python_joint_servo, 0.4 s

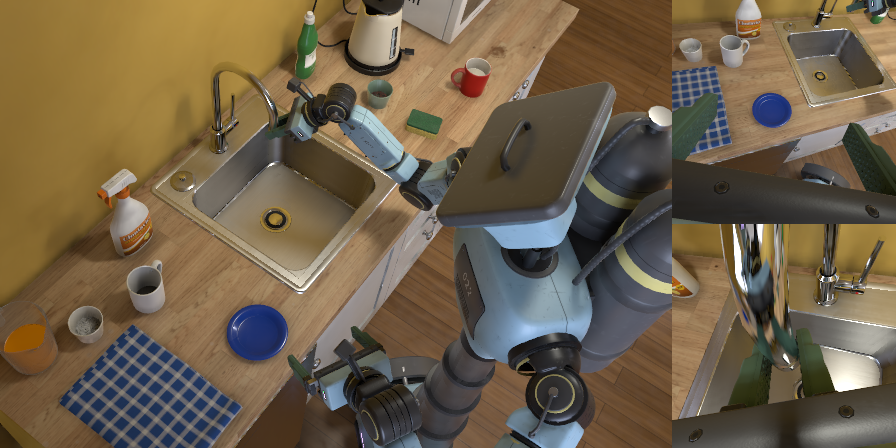R joints 0 28 44 115 -147 84 -6, 388 -588 389, 69 -26 -68, -35 -94 0, 23. L joints 58 41 -26 127 -89 81 1, 389 93 620, 28 -78 -56, -95 -32 -2, 110. Torso joints 471. Camera 562 558 1733, -17 -53 -83, -98 17 10
right.servo_j([-0.007, 0.484, 0.761, 2.004, -2.571, 1.468, -0.102])
right.gripper.move(0.023)
left.servo_j([1.013, 0.722, -0.452, 2.219, -1.545, 1.413, 0.019])
left.gripper.move(0.110)
torso.move(0.471)

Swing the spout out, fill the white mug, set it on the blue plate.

right.servo_j([-0.008, 0.485, 0.763, 2.003, -2.569, 1.468, -0.104])
right.gripper.move(0.045)
